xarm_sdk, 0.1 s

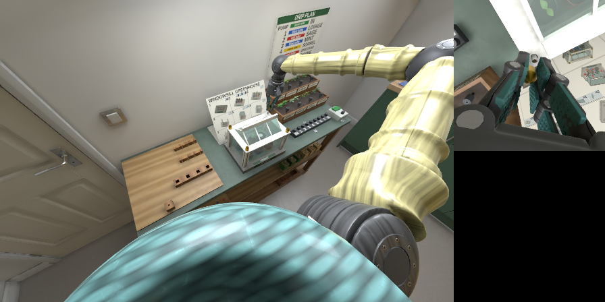R 705 -586 1082, 0 0 -100, 66 75 0, 13. Base. Head -25 53. Camera 117 -32 1666, 54 -25 -80, -42 -91 0
arm.set_servo_cartesian([704.9, -585.9, 1082.2, -180.0, 0.2, 138.5])
arm.set_gripper_position(98)
base.move(0.0, 0.0, 0.0)
head.move(-25.0, 53.1)

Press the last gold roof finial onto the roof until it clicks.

arm.set_servo_cartesian([703.8, -584.1, 1080.4, -180.0, 0.2, 138.5])
arm.set_gripper_position(0)
head.move(-24.8, 53.0)
